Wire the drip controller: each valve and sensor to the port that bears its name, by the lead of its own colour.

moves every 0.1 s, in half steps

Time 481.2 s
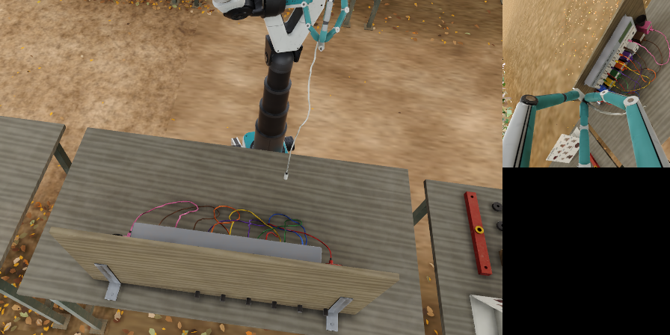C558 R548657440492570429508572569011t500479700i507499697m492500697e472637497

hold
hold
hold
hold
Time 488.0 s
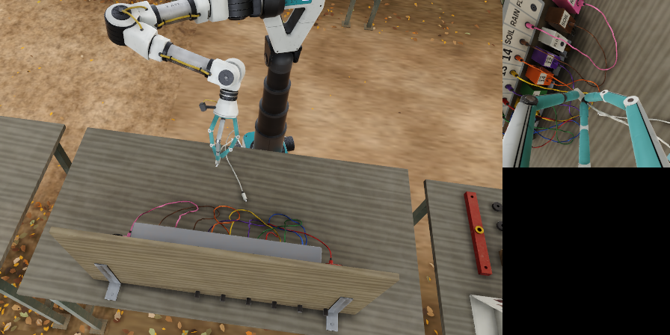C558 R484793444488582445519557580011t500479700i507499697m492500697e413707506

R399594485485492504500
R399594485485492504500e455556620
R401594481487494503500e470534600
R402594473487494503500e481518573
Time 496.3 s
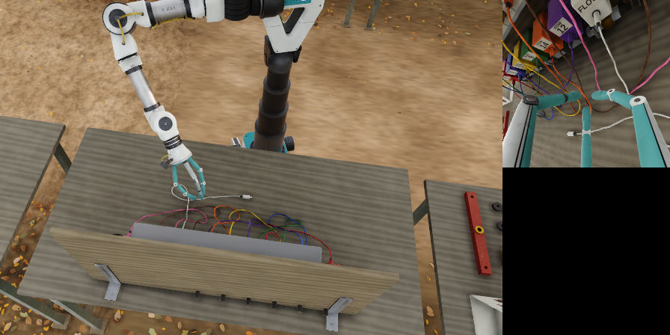C558 R469825423543571444457571556025t500481700i516509700m484510700e405720528

R522496534500458500500
R527498537500454500500e501494489
R528500539500452500500e504494482
R534504540500452500500
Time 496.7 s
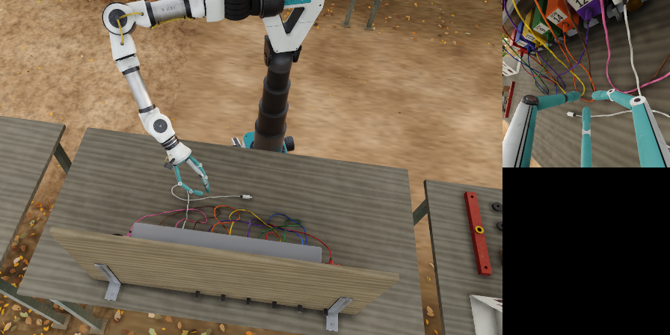C558 R474826429556571456444571544025t500481700i516509700m484510700e405719527

R537508540500452500500
R538512539500452500500
R541514539500452500500e516508459
R545522538500452500500
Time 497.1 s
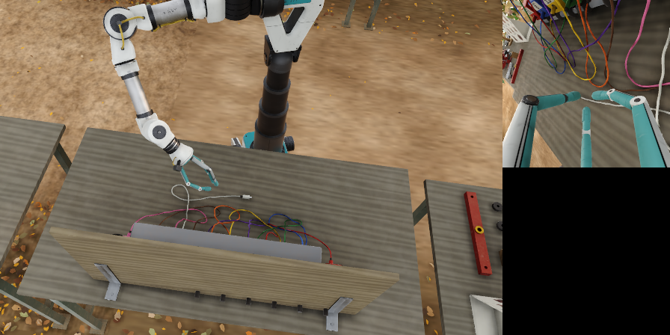C558 R480828436566570473435571526025t500481700i516509700m484510700e407719521

R553532537501452502500
R555540531501460502500e528530442
R552544520501470502500e527538448
R540538515500482500500e520532467
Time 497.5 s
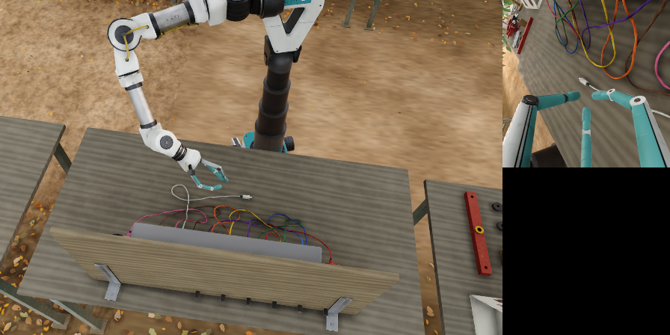C558 R489834442570571490430570510025t500481700i516509700m484510700e411723512

hold
hold
R502498503500500500500
hold
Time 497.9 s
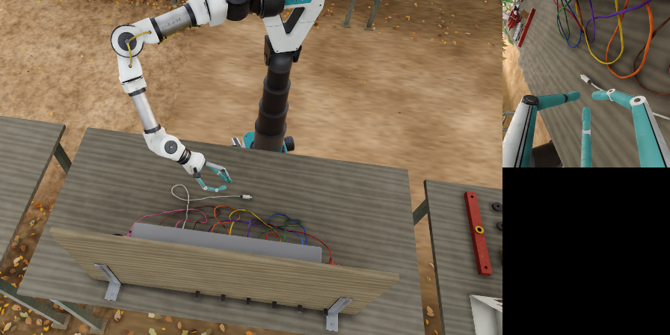C558 R492837443570571493430571507025t500481700i516509700m484510700e412725510

R501496502
R509500498t500505500i496497500m504497500
R527508492i495497500m505497500
R547518486500498500500t500505500
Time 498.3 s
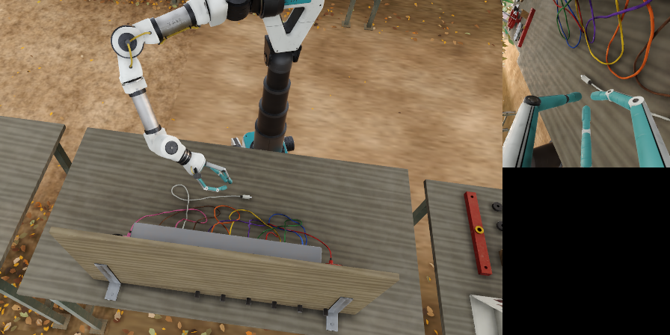C558 R493838443570571493430571507017t500485700i513507700m487508700e413726508

R565528479t500508497i489494496m511494496
R568538477t500501500i499500500m501499500
R560546483
R547548488i505503502
